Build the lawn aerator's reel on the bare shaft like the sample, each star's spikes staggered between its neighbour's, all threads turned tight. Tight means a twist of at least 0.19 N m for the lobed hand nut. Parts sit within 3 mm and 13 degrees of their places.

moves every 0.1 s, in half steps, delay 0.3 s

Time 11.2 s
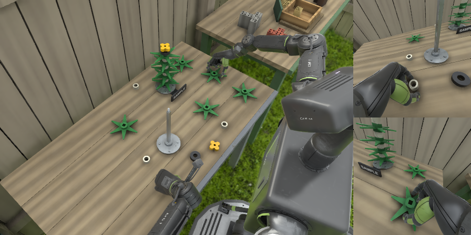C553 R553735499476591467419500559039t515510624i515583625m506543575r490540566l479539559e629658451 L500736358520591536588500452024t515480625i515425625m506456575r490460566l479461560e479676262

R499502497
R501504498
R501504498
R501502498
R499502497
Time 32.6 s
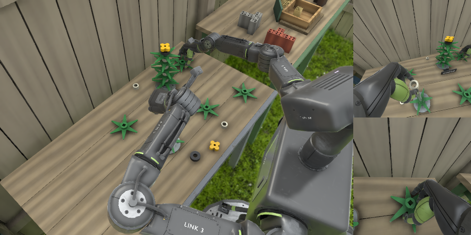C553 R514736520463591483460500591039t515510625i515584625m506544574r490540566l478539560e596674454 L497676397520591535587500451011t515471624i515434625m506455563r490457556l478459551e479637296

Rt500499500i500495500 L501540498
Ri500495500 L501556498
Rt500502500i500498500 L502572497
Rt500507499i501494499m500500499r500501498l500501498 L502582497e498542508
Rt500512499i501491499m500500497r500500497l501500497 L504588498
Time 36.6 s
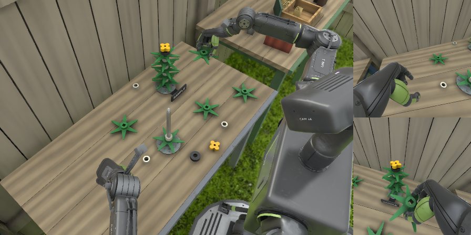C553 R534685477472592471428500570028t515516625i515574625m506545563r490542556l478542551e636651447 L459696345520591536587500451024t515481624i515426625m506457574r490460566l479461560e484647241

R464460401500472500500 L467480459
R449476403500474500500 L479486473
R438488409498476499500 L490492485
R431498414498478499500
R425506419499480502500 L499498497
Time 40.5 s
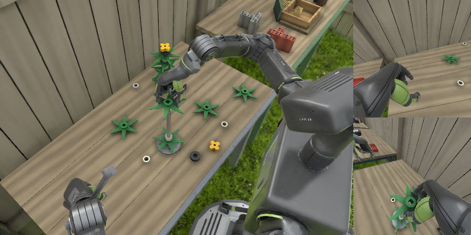C553 R496677399496593464401502516028t515516625i515574625m506545563r490542556l478542551e581660454 L445688327520591536587500451024t515481624i515426625m506457574r490460566l479461560e491646230

R502520501
R503526499
R503532499
R501550498
R502568501
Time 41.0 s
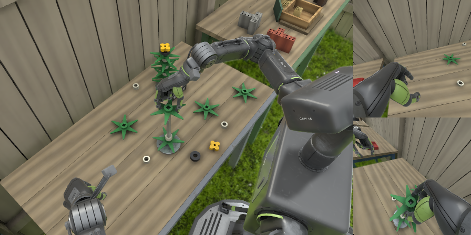C553 R496684399496593464401502516028t515516625i515573625m506545563r490542556l478542551e583662454 L445688327520591536587500451024t515481624i515426625m506457574r490460566l479461560e491645230

R502582501
R501590498
R501588498
R502582501e509528496
R502564501t502511498r500501500e507520497
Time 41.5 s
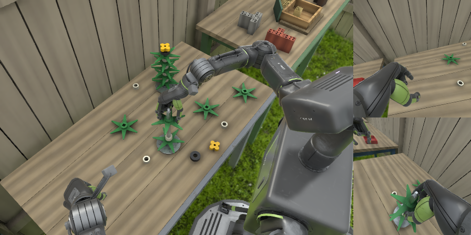C553 R496701399497593464401503516028t515516625i515572625m506545563r490542556l478542551e586668454 L445688327520591536587500451024t515481624i515426625m506457574r490460566l479461560e491645230

R501544498e504516498
R501526498
R501518498t501508499i500495499
R500508500t500503500i500498500
R500504500t500499500i500501500
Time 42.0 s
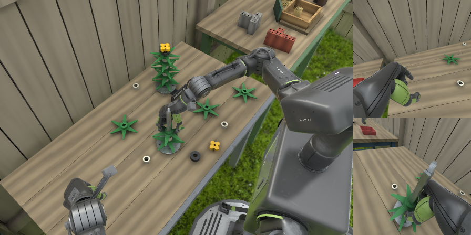C553 R496719399497593464401503516027t515516624i515572625m506545563r490543556l478542551e588676453 L445688327520591536587500451024t515481624i515426625m506457574r490460566l479461560e491646230

Rt500497500i500503500
Rt500496500i500505500
Rt500493500i500510500m500499505r500498503l501498503
Rt500494500i500510500m500498507r501497504l500499503
Rt500498500i500506500m500499509r500498506l501498506
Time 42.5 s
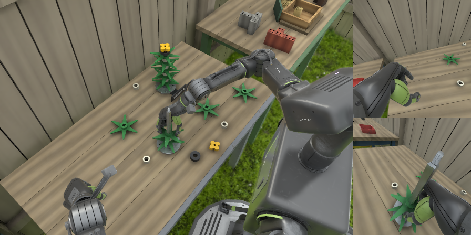C553 R496721399496593464401502516032t515513624i515575625m506545563r490543556l478542551e588676453 L445688327520591536587500451024t515481624i515426625m506457574r490460566l479461560e491646230

R503496499t500501500i500501500m500500506l500499503 L502498501
R503488499t500502500m500501504l501498503 L506502506
R503480502r500500502l501499503 L511508513
R505470515t500501500r500500502 L518518528
R508462533m500500501r500500502 L526526542
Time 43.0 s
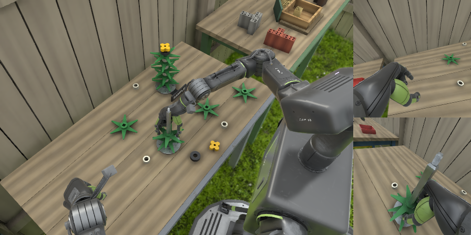C553 R496720399496593464401502516039t515509624i515583625m506543573r490540562l478539556e588676453 L445688328520591536587500451024t515481624i515426625m506457574r490460566l479461560e491646230

R524468557r500500502l500500501 L537536555e478500533
R541482574 L542544565e472500546
R564494576499498502500 L545548572
R582504569 L548552576
R591510562497496501500 L548552576
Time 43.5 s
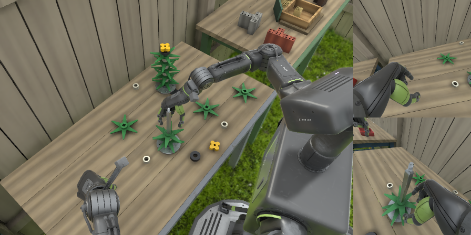C553 R501713410496593464401502516039t515510624i515583625m506544574r490540565l479539559e597670455 L452697340520591536587500451024t515481624i515426625m506457574r490460566l479461560e486646238

R590512559497496501500 L548552576
R589512561499496502500 L546552575e473528575
R587512560499496502500 L545550572e477530580
R587512560497496501500e542472485 L545550569e483536578
R590512559498496499500e563460470 L542552565e489542573
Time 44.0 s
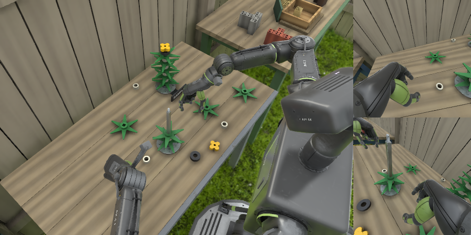C553 R522716426496593463401501514039t515510624i515583625m506544574r490540566l479539559e620662454 L464710359520591535587499451024t515481624i515426625m506457574r490460566l479461560e479651252

R590510559499496502500 L535546554e496540565
R591510558499494502500 L524540538e500536547
R587510557499494502500 L515532518e501526529
R589510558 L506520506
R589510558499496502500 L501508498
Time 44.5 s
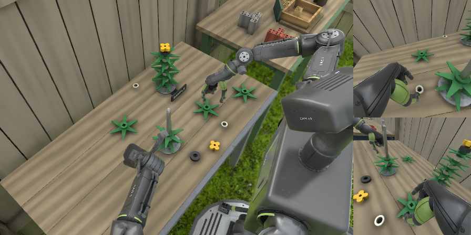C553 R546720444497592461401501511039t515510624i515583625m506544574r490540566l479539559e639649446 L474724376520591535587499451024t515481624i515426625m506457574r490460566l479461560e475661272

R587510560499494502500 L501500498
R587512560
R582514557500496500500
R571516548500496500500
R554520535500496500500
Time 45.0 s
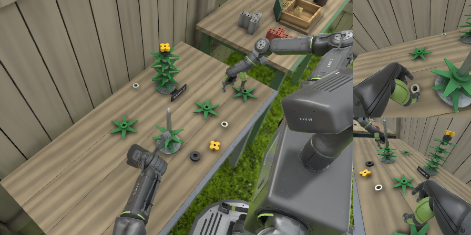C553 R570723460497592460400500507039t515510624i515583625m506544574r490540566l479539559e648646440 L475728378520591535587499452024t515481624i515426625m506457574r490460566l479461560e476665276

R531520521
R514518508
R504510500
R501502498
hold
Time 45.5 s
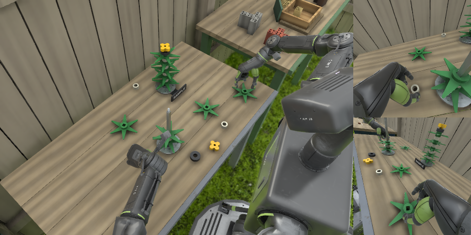C553 R585729471498591459400499504039t515510624i515583625m506544574r490540566l479539559e648648440 L475728378520591535587499452024t515481624i515426625m506457574r490460566l479461560e476665276

hold
hold
hold
R498498496 L499498497
hold
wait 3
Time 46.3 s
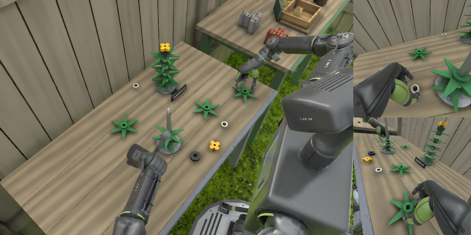C553 R585730471498591460400500504039t515510624i515583625m506544574r490540566l479539559e648648440 L475728378520591535587499452024t515481624i515426625m506457574r490460566l479461560e476665276

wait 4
L499506497
L499514497502500501500
L499520497
L499524497
L501524498499500502500
L502520497
L499512497t500496500i500505500r500500499l500500499
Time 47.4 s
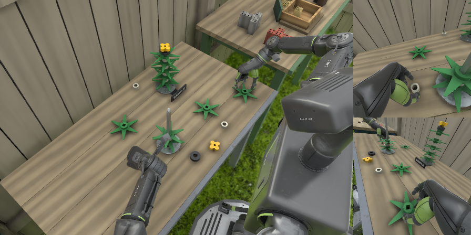C553 R585730471498591460400500504039t515510624i515583625m506544574r490540566l479539559e648648440 L475731378520591536587500452024t515481624i515426625m506457574r490460566l479461560e476667275

L499508497t500497500i500502500r500499500l501500500
L501504498t500496500i500504500r500500499
Lt500500501i500499500r500500501
hold
Lt500496500i500505500
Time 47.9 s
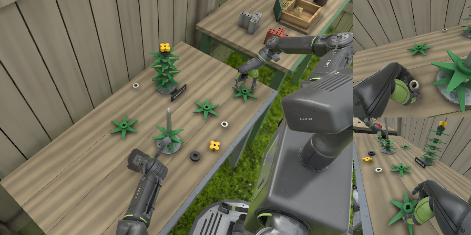C553 R585730471498591460400500504039t515510624i515583625m506544574r490540566l479539559e648648440 L475736378519592535587500452020t515478624i515428625m507457574r490460566l479461559e476670276

Lt500494500i500505500
Li500505500
Lt499495500i500505500r500500499
Lt499495500i500505500
Lt499498499i500502499
Lt500493498i501506498m500500499r500500499l500499499
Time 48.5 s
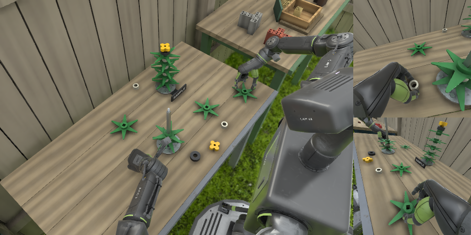C553 R585730471498591460400500504039t515510624i515583625m506544574r490540566l479539559e648648440 L475736378519592535587500452014t516473625i515433626m507457574r490460567l479461560e476671276

Lt500490497i501508497m500500497r500500497l500500497
Lt501494499i501505499
Lt500496499i500504499m500500497r500500497l500500497
Lm500500497r500500497
Lr500499498l500499498
